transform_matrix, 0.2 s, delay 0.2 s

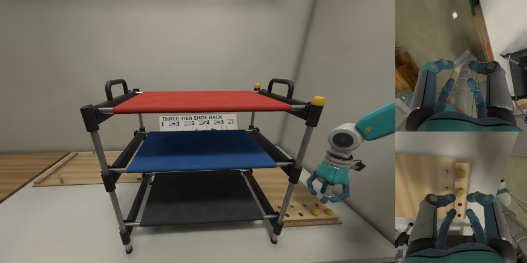R 311 -579 109, -2 -1 -100, -44 90 0, 32, tips 0 -23 123, 23 0 123, 0 22 123, -22 0 123. L 331 269 504, 0 19 -98, 100 0 0, 40, tips 0 27 123, 27 0 123, 0 -27 123, -26 0 123. Base. Head -26 23. Camera 159 -40 498, 83 -40 -39, -43 -90 0
right matrix: -0.897 -0.441 -0.023 0.311 -0.441 0.898 -0.008 -0.579 0.024 0.003 -1.000 0.109; gripper: 0.032; thumb: 0.000 -0.023 0.123; index: 0.023 0.000 0.123; middle: 0.000 0.022 0.123; ring: -0.022 0.000 0.123
left matrix: -0.001 1.000 0.000 0.331 0.981 0.001 0.192 0.269 0.192 0.000 -0.981 0.504; gripper: 0.040; thumb: 0.000 0.027 0.123; index: 0.027 0.000 0.123; middle: 0.000 -0.027 0.123; ring: -0.026 0.000 0.123
base: 0.000 0.000 0.000
head: -0.449 0.401

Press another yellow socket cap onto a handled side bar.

right matrix: -0.921 -0.389 -0.002 0.306 -0.389 0.921 0.000 -0.575 0.002 0.000 -1.000 0.077; thumb: 0.000 -0.022 0.123; middle: 0.000 0.023 0.123; ring: -0.023 0.000 0.123
left index: 0.026 0.000 0.123
